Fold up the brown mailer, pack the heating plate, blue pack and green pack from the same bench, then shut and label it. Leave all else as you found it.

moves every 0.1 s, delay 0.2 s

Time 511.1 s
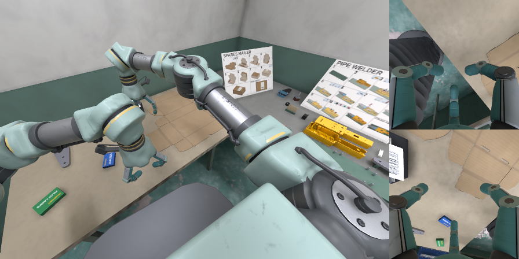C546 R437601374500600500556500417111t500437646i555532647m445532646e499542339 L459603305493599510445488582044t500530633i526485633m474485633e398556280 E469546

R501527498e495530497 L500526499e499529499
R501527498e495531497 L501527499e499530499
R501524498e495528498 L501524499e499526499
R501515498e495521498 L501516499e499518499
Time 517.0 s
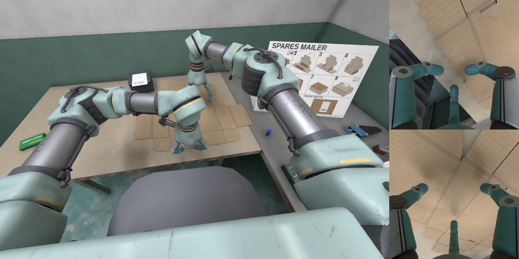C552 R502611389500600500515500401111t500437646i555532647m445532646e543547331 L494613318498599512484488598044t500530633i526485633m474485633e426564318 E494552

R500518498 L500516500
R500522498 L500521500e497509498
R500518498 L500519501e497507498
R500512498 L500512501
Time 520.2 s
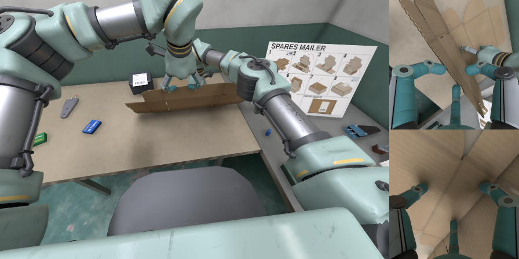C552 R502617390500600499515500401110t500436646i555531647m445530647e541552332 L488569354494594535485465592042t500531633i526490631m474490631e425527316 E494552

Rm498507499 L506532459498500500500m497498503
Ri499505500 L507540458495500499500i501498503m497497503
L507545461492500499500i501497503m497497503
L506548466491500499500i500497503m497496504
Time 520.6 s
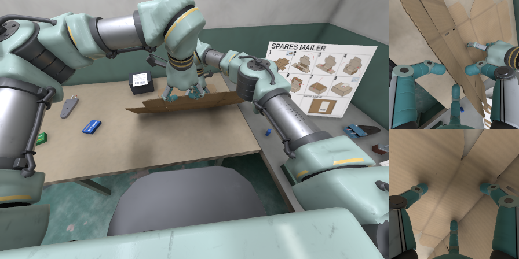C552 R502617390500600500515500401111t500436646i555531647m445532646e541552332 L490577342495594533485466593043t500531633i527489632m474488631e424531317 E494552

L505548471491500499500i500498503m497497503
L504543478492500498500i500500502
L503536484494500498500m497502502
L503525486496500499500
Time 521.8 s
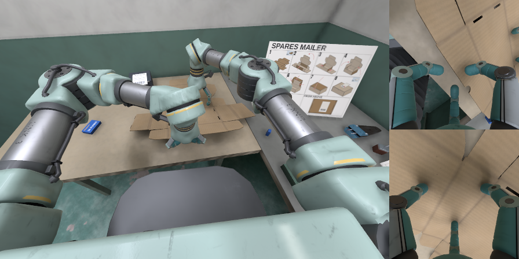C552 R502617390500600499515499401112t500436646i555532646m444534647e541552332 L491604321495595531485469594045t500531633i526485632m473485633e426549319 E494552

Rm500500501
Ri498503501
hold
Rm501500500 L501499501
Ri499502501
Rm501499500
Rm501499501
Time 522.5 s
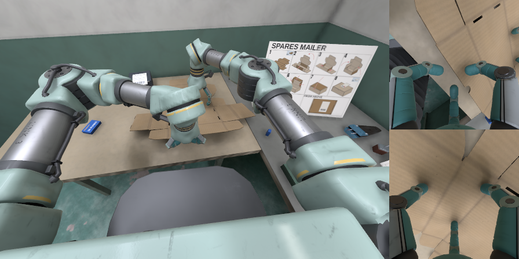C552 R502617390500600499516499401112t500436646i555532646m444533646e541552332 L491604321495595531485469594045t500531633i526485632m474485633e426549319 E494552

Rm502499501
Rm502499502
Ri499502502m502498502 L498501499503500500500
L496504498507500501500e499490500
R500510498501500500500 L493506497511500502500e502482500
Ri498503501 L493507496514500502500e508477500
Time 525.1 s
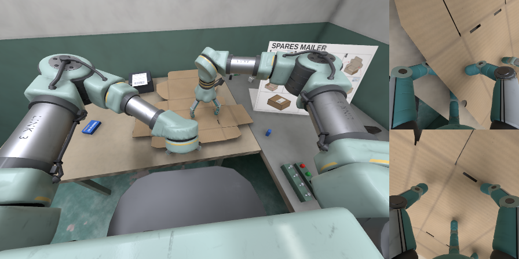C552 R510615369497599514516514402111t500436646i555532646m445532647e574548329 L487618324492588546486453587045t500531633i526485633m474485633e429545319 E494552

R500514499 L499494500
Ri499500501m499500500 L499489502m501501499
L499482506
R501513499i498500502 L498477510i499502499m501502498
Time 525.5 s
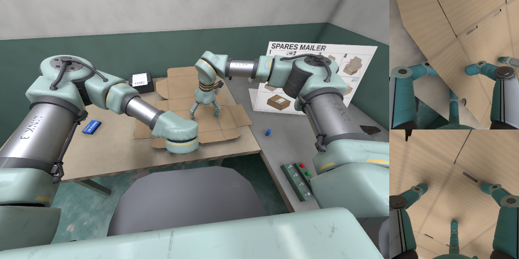C552 R510616370497599513516513402111t500436646i556532645m446531646e573549330 L487617325492588547486453587046t500531633i526484633m473484634e429544320 E494552

Ri497500502m498501501 L497474515498500499500
L497474520496500499500
R501513499 L496478525493500499500i499503499
Rm498501502 L495482529491500498500m502503498
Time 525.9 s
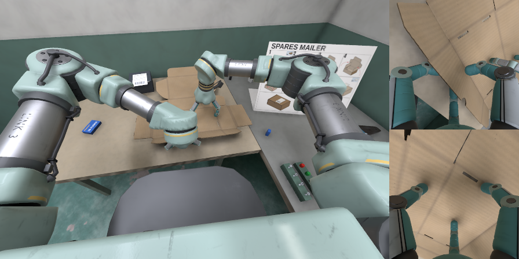C552 R510616370498599513516513402111t500436646i556532646m446531646e573549331 L487611328493589546486454588046t500531633i526483633m473483633e425539318 E494552

Ri497500502 L494488532490500498500i499504498m502504498
Rm497501502 L494493534490500498500
Ri497500502 L495500534491500498500
L495505532491500498500m501504499
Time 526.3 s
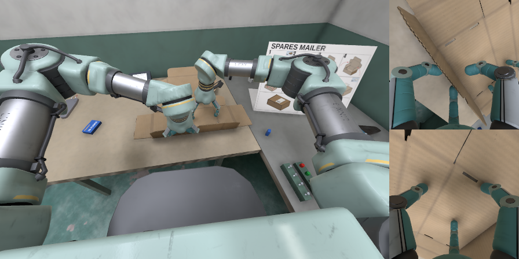C552 R510616370498599512516513402111t500436646i556532646m446531647e573549331 L485605340494594535485465592045t500531633i526484632m474484632e419539317 E494552

Ri496501502 L495510529492500499500
L495513526492500499500
L496516521494500499500
Rm496502500 L497516517496500499500i500502500m500502500
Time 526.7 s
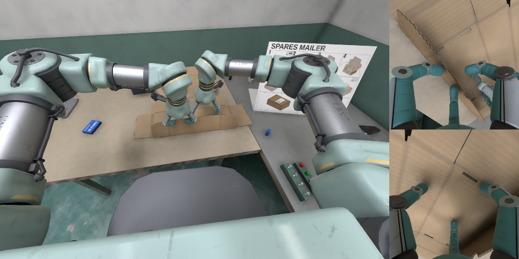C552 R510616370498599512516513402111t500436646i556532647m446531647e573549331 L483607348496597526485474595044t500531633i526486632m475485631e419542317 E494552

L498516513498500500500
L497517512i500502501m499503501
Ri497501501 L498516510i500502502m499503502
Li500502503m498503503
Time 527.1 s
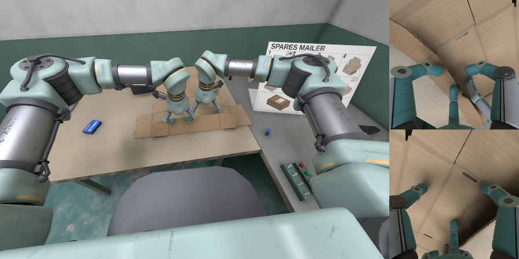C552 R510616371498599513516513402110t500436646i555531647m445530647e573549331 L483611353497598520485479597044t500531633i526485630m475485630e419545318 E494552

Rm496504499 Li500503504m498504504
Rm496505499 L498511506i500503505m497504505
Ri497502500 L498506502
L499501498i500503505m496505505
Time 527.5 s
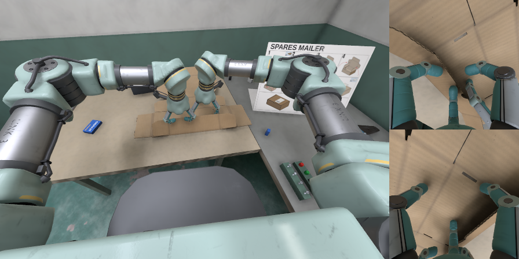C552 R510616371498599513516513402110t500436646i555531647m445530647e573549332 L483612355497598520485480597045t500531633i527484630m475484630e420545319 E494552

Rm496506500 L500494490503500501500i500503505m496505505
L502489483506500501500m496504504
Rm497505500 L504486475509500501500m496503503
L505487469509500501500
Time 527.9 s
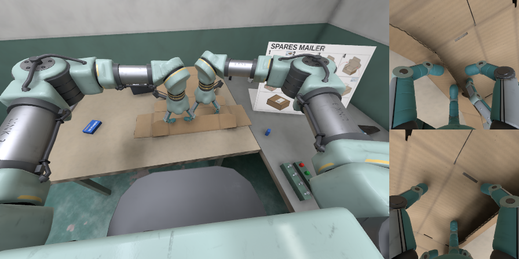C552 R510616370498599512515513402112t500436646i555533646m445532646e573549331 L483610352497598522485478596043t500531633i525487634m475487634e419543317 E494552

Ri496499502 L505490467509500502500i500498498m498500501
L505495468509500502500m498499500
Ri496499502m496504501 L505500470509500502500i500498498m499499499
L504504473507500501500i500499499
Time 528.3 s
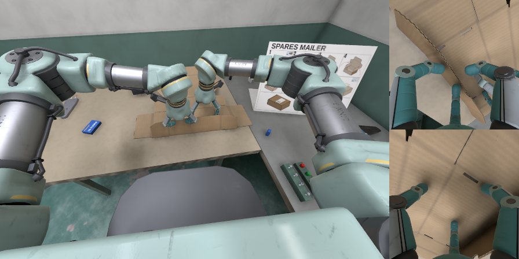C552 R510616370498599513515513402112t500436646i555533646m445532646e573549330 L485605341495594534485466593045t500530633i526486634m471488635e419538317 E494552

Ri496499502 L503504481505500501500m502498498
Ri496498502 Lm503497498
hold
hold
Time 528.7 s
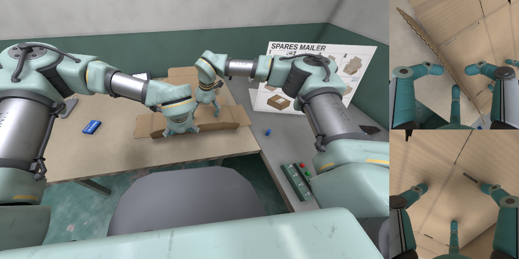C552 R510616370498599513515513402111t500436646i555533646m445532647e573549330 L486606334494591541486459590045t500530633i526485633m473486633e422538317 E494552

hold
hold
Ri496498502 L495485498499495494500t500504504i507496506m493496507
L489471498497491487500t500506505
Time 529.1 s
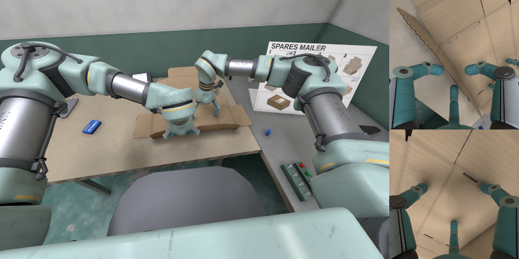C552 R510616370498599512515513402111t500436646i555532646m445531647e573549330 L486606334494591541486459590044t500530633i526485633m474485633e422538317 E494552

L480465500497488482500t500505505m495497505
R500512497t500496500i501500502m493508499 L474470504496487481500
R503503497i502501502m492508499 L469479510497487481500t500501501
R508493497501499500500i502501502m491509499 L466485514496487481500
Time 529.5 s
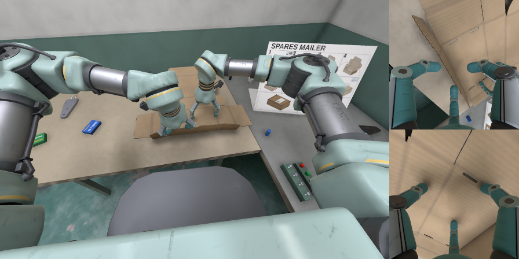C552 R510616370498599513515513402112t500435646i555532647m445531647e573549330 L481597334505592538468465588058t500536638i532481639m468481639e408538312 E494552

R518487497500495500500i503502501m493507499 L463489516497488481500
R527484497499491499500i504503500m501498500 L463489515497488481500t500501501
R535486495498488498500i502502498m504495500 L463489514497487481500
R540492495498487497500i501501498 L463490515497487481500
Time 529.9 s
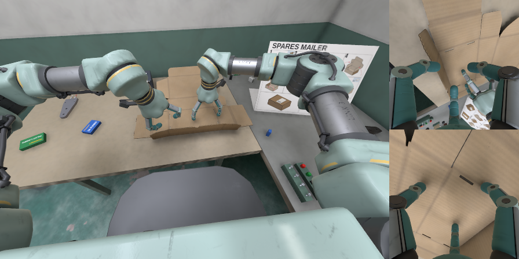C552 R515613368499599512520512403123t500432646i558533649m437539646e578546328 L469592338521591536449479583058t500537639i533481639m468481639e389546301 E494552

R542495495497487497500 L464492518497487481500
R543497496497487497500 L466494521497487481500
R542497496496487497500 L472496525497487481500e480519476
R543497496496487497500 L478499529497487481500
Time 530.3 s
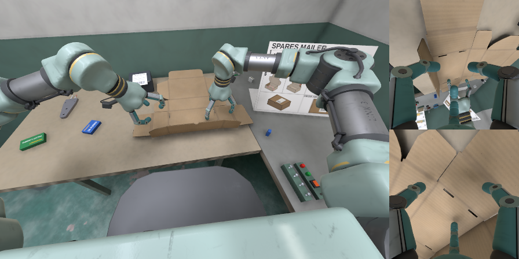C552 R529611367501600509535508407120t500432646i558534647m441535646e588543325 L457589345536586537433496574059t500537640i533481639m468481639e376554289 E494552

R543497495496487496500 L485503534497487481500
R543497495496487496500 L489506538497487481500
R541498495496487496500 L493508541497487481500
R539501496497488497500 L494509542498487481500
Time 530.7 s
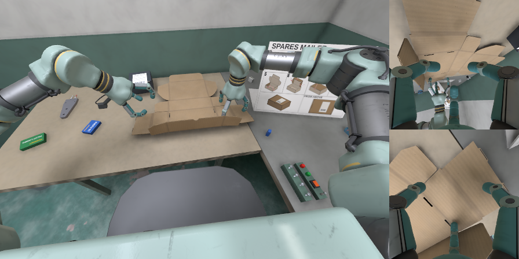C552 R544610366504600504550502413120t500432646i558534647m441535646e597541320 L450590356549578540424516563059t500537640i533481639m468481639e373561285 E494552

R532507497498491498500 L495509543498487481500
R524515497498493498500 L494509543498487481500
R514519498 L495508543497487481500
R508519499 L495509542497487481500
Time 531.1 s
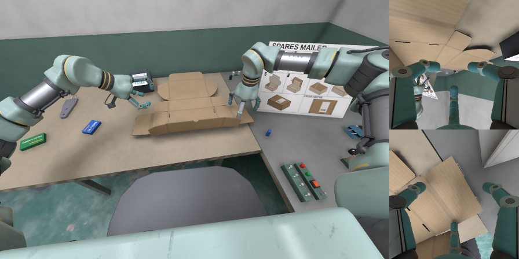C552 R556614365506600501561497421120t500432646i558534647m441535646e603541316 L448593374560565546421539548059t500537640i533481639m468481639e377570287 E494552

R505518499 L496511541497487482500
R505517499 L497513540497487482500
R505516499m501499501 L500517539497487481500
L504522540497487481500
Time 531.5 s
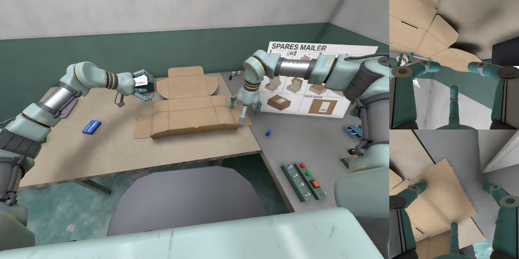C552 R558617366505600501562498422121t500432646i558534647m440535645e605544317 L447597389566553553426558534059t500537640i533481639m468481639e384578292 E494552

R504515499t500500501m502499502 L507527541497487482500
Rm503499503 L509527540498488484500
L507520528499492489500
L505510514
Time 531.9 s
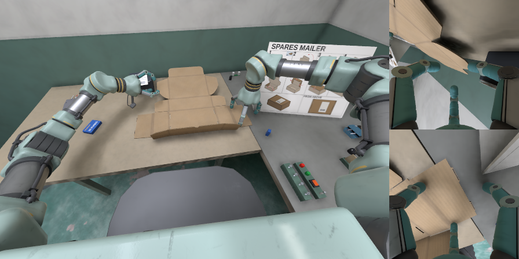C552 R558617366503600501562499422121t500432646i558534647m439535645e605544316 L449606403568541561436574522059t500537640i533481639m468481639e395587298 E494552

Rm504498503 L502501504500498499500
hold
hold
Rm505498502
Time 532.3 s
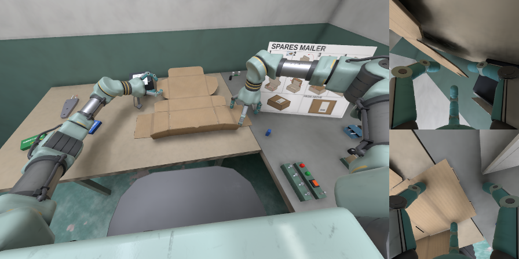C552 R558617366503600500562498422121t500432647i558534647m440534646e605544317 L450607406567539563438576520059t500537640i533481639m468481639e399589299 E494552

hold
hold
hold
Rm506498502 L502499501
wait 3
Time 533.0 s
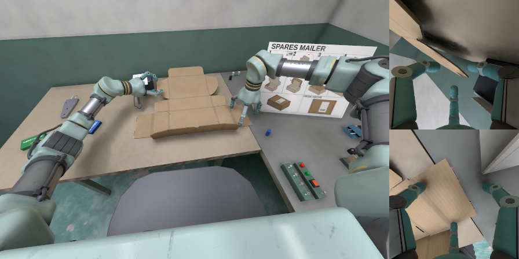C552 R558617366503600500562498422121t500432647i558534647m440534646e605544317 L450607406567539563437575520059t500537640i533481639m468481639e399589300 E494552

Rm507498502 L512500501
L522501503
Rt500499501 L530502504
L529500505
Rm507497502 L521493501503503501500
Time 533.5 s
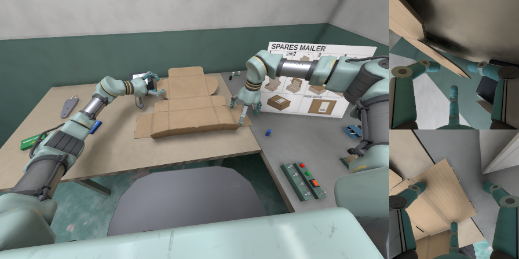C552 R558617366503600500562498422121t500432647i558534647m440534646e605544317 L454607406567539563437575520059t500537640i533481639m468481639e402589301 E494552

L511485497506506501500
Rm508497502 L504478492509510502500
L502475488511512503500
Rm508497503 L503472484512515505500
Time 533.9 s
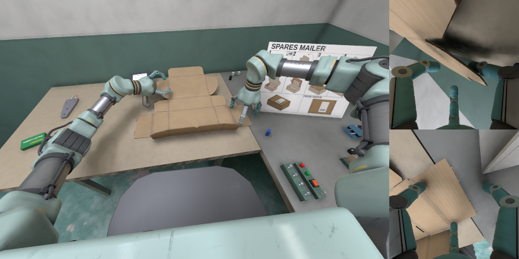C552 R558617366503600500562499422121t500432647i558534647m440534646e605544316 L461605406569537562438574526059t500537640i533481639m468481639e403589302 E494552

L504472482512516506500
Rt500499500m509497503 L505472480512516506500t500500499
L505473478511516507500
L505474476510516508500
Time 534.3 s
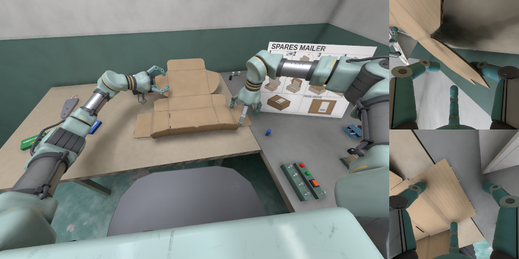C552 R558617366503600500562499422121t500432647i558534647m440534647e605544316 L462595401578533554440565547059t500538640i533481639m468481639e400586302 E494552

L506475475508516510500
Rt500499500 L505480478505514510500
Rm510497502 L505484481503511510500t500498500
L505488484501510509500
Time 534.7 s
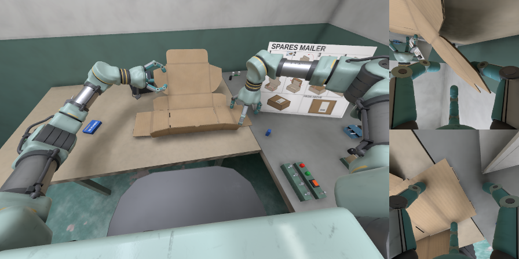C552 R558617366503600500562498422121t500432647i558534647m440534647e605544316 L463586391584536541445551566060t500539639i533481639m468481639e395580301 E494552

L505489485501509509500t500497499
L505489485501509509500t500497499
L505490484502508510500
L505491483502508510500
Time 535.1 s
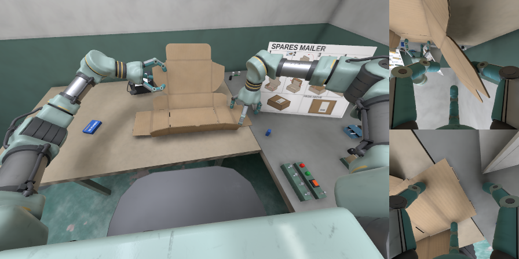C552 R558617366503600500562498421120t500432647i558534647m440534646e605544316 L464583386584544534447545572060t500538639i533481639m468481639e394574302 E494552

Rm510496503 L504491483502508510500
L504493483503509510500t500497500
Rm511496503 L503494482504509510500
L503495481504509510500
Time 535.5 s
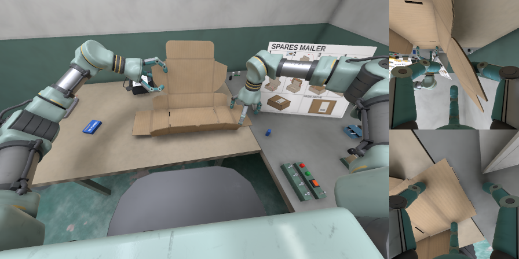C552 R558617366503600500562498422120t500432647i558534647m440534646e605544316 L465580380581552527450537578060t500538639i533481639m468481639e392568302 E494552

L503495481504509511500t500497499
L503496481504509511500
Rt500500499 L502497481505510511500
L501498481506511511500
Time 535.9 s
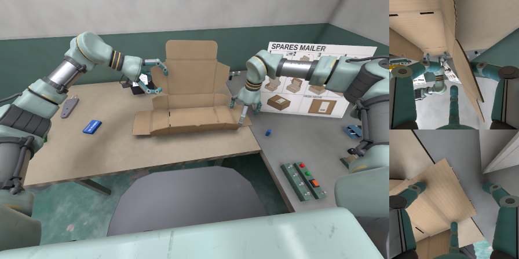C552 R558617366503600500562498422120t500432647i558534647m441534646e605544316 L466578374576561521455527585059t500537639i533481639m468481639e390563302 E494552

L501498480506511512500
Rt500500501 L502499480506511512500t500498499
L502500479506511511500
Rm511495502 L501501480505511511500
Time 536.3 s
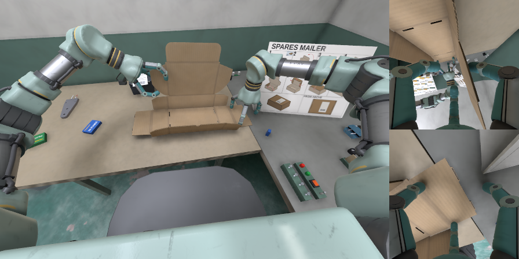C552 R558617366503600499562498422121t500432645i558534647m441535646e605544317 L466578366569571516465513593059t500537639i533481639m468481639e388558301 E494552

L501501479505511511500
Rt500501501 L501504474507513512500
Rm512495503 L502507468508514513500
R504515499 L501510464508514513500
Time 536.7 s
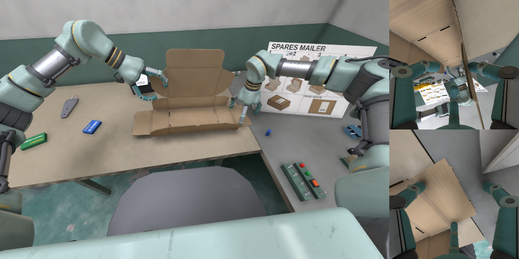C552 R558617366503600500562498422121t500432646i558534647m441534646e605544317 L466579358561578513477502597059t500537639i533481639m468481639e387554300 E494552

Rt500501501 L501512464507513511500
L501516465507512510500t500499499
L502517468506511509500
L502513477t500499500
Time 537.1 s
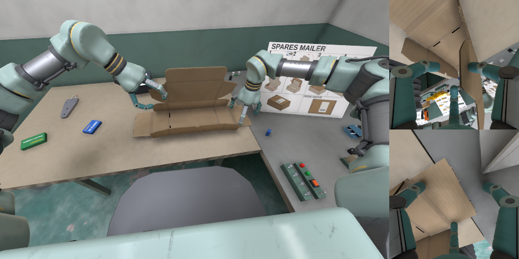C552 R558617366503600500562498422120t500432646i558534647m441534646e605544317 L465583347552584512491492599059t500537639i533481639m468481639e383553297 E494552

hold
L501501497500501501500
Rt500502501
Rm512494503
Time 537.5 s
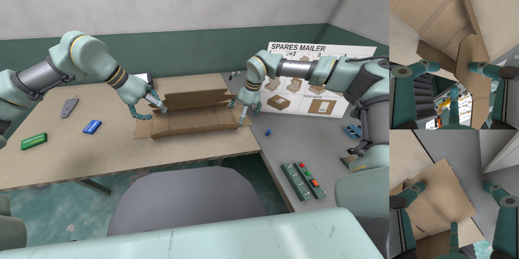C552 R558617366503600500562498422120t500432647i558534647m441534646e605544317 L465587340548587512500487599059t500537639i533481639m468481639e381553295 E494552

L501501499500501501500
L501508490502503503500
L501516482504506506500
L501518479504507507500
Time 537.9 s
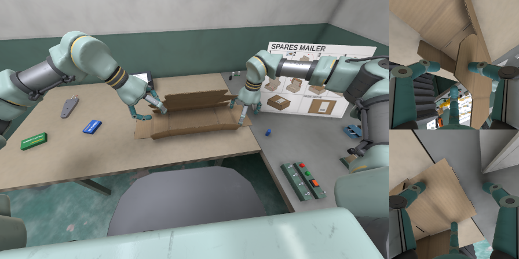C552 R558617366503600500562498422120t500432647i558534647m441534646e605544317 L465588339547588511502486599059t500537639i533481639m468481639e381553295 E494552

Rm513494503 L501515483503506506500
L501509491
L501503498t500499500
L502492509498497497500
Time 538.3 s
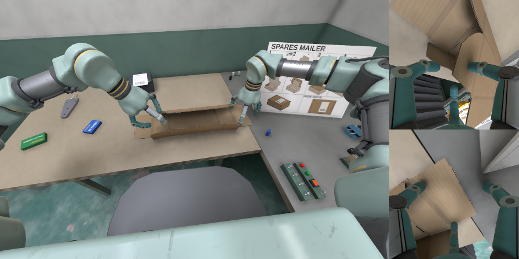C552 R558617366503600500562498422120t500432647i558534647m441534646e605544317 L465594333541590512509482598059t500537639i533481639m468481639e380554294 E494552

L502482519496493494500
L501475530494490491500
L501473536493489490500
Rm513493503 L502475540492488489500t500501500
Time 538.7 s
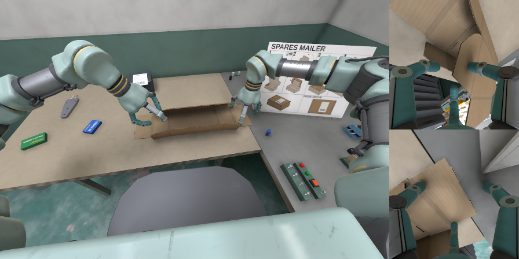C552 R558617366503600500562498421120t500432647i558534647m441534646e605544317 L465589338545588512502486599058t500536639i533481639m468481639e381553295 E494552

Rt500503501 L502478541492487488500
L502484537493487489500
L501490531494488490500
L501493525494489491500
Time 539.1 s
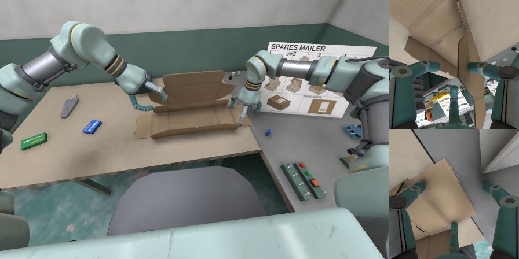C552 R558617366503600500562498422120t500432647i558534647m441534646e605544317 L465581352556582511486496599059t500537639i533481639m468481639e385553299 E494552

Rt500503500 L501494523494489491500
L501495524494488490500
L501497524494487488500
L502498524493487487500
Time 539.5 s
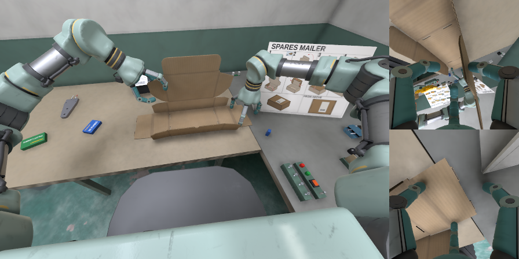C552 R558617366503600500562498422120t500432646i558534647m441535646e605544317 L466579362564576514471507596059t500538639i533481639m468481639e387555301 E494552

Rt500503501 L501499524493487487500
Rm514492503 L501500525493487487500
L500502524494487487500
L501503524494488487500
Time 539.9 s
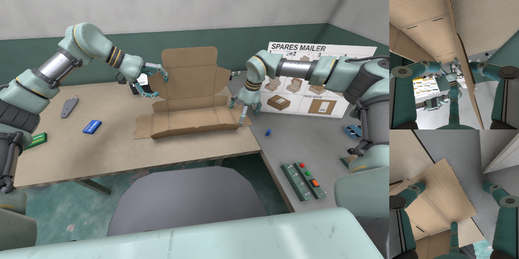C552 R558617366503600500562498422120t500432646i558534647m441534646e605544317 L466578369572567518460519590059t500538639i533481639m468481639e389560302 E494552

L500503523494488487500
L500504523494488487500
L499506522495489487500
Rt500503502 L499508522497490488500
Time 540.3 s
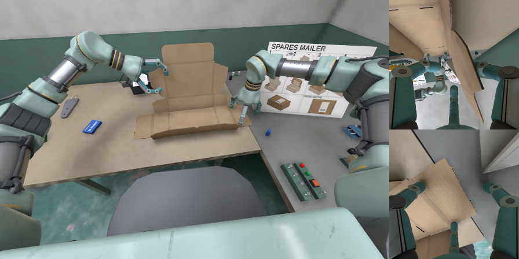C552 R558617366503600500562498422120t500432646i558534647m441534646e605544317 L466579377579557524452533581059t500538639i533481639m468481639e391566302 E494552

Rt500504502 L498509521497490488500
L497510519498490489500
Rm514492503 L496510518498490490500
L496511517498490490500
